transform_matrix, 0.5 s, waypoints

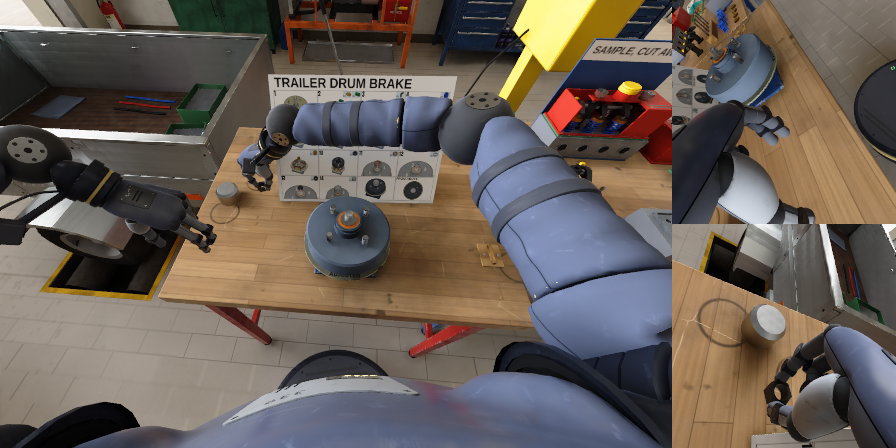R 583 125 924, 0 0 -100, 56 83 0, 7, tips 13 32 124, 18 64 125, 7 44 66, -9 40 59, -21 39 53. L 390 250 987, 0 0 -100, 17 99 0, 75, tips 15 -2 124, 24 -92 125, 6 -92 125, -10 -40 66, -21 -39 60. Base. Head -7 56. Camera 121 -8 1400, 55 -7 -83, -13 -99 0
right matrix: -0.831 0.556 0.002 0.583 0.556 0.831 -0.004 0.125 -0.004 -0.002 -1.000 0.924; gripper: 0.007; thumb: 0.013 0.032 0.124; index: 0.018 0.064 0.125; middle: 0.007 0.044 0.066; ring: -0.009 0.040 0.059; little: -0.021 0.039 0.053
left matrix: -0.985 0.170 0.001 0.390 0.170 0.985 -0.001 0.250 -0.001 -0.001 -1.000 0.987; gripper: 0.075; thumb: 0.015 -0.002 0.124; index: 0.024 -0.092 0.125; middle: 0.006 -0.092 0.125; ring: -0.010 -0.040 0.066; little: -0.021 -0.039 0.060
base: 0.000 0.000 0.000
head: -0.126 0.978

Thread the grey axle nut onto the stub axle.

right matrix: -1.000 -0.029 -0.001 0.534 -0.029 1.000 -0.001 0.078 0.001 -0.001 -1.000 0.974; gripper: 0.000; thumb: 0.021 0.061 0.112; index: 0.020 0.034 0.112; middle: 0.007 0.044 0.064; ring: -0.010 0.041 0.057; little: -0.021 0.040 0.052
left matrix: -0.986 0.170 0.001 0.390 0.170 0.986 -0.001 0.250 -0.001 0.000 -1.000 0.988; thumb: 0.015 -0.001 0.124; ring: -0.010 -0.040 0.065; little: -0.021 -0.039 0.059
head: -0.125 0.978
